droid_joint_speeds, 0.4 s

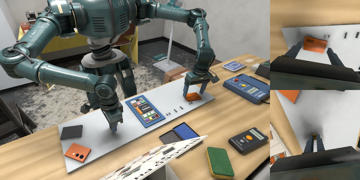R joints 75 38 -91 90 -102 79 -38, 489 -181 42, 0 0 -100, -100 -1 0, 12. L joints 81 48 -101 87 85 -73 25, 500 271 44, 0 0 -100, -27 -96 0, 88. Torso joints 404. Base. Camera 869 -296 533, -68 40 -61, 51 86 -1

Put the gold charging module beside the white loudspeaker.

[0.06, -0.23, -0.04, 0.33, -0.04, 0.11, 0.55, 0.93, 0.00, 0.00, 0.00, 0.00, 0.00, 0.00, 0.00, 0.20, 0.001, 0.000, 0.000, 0.000]
